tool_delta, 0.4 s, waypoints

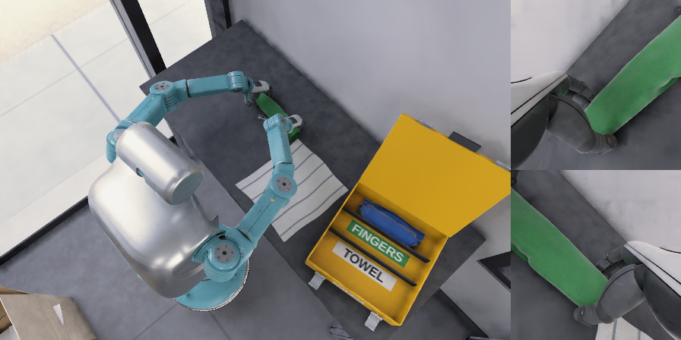R 96 1323 731, 0 100 0, 77 0 64, 56, tips 15 10 125, 21 82 126, 4 80 126. L -31 1323 896, 0 100 0, -82 0 -57, 54, tips 15 -14 124, 21 -85 126, 4 -79 125. Base. Camera 1339, -4 92 39, 100 4 0

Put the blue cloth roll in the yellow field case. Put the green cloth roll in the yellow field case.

R500500502500500500486t500506500i500492500m500491500 L500500502500500500489t500495500i500506500m500508500
